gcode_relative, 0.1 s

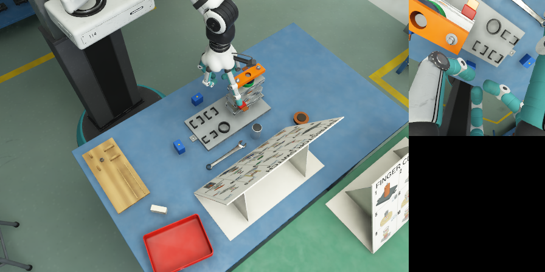R 573 152 213, 0 1 -100, -49 -87 -1, 19, tips 0 -17 133, 112 -36 129, 10 14 133, -10 14 133, -113 -36 129. Base. Camera 1035 -326 1025, -36 33 -87, 67 74 0

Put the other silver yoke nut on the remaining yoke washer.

G91 G1 X-7.5 Y-23.9 Z-9.7 A0.1 B0.0 C-2.4 S18.4
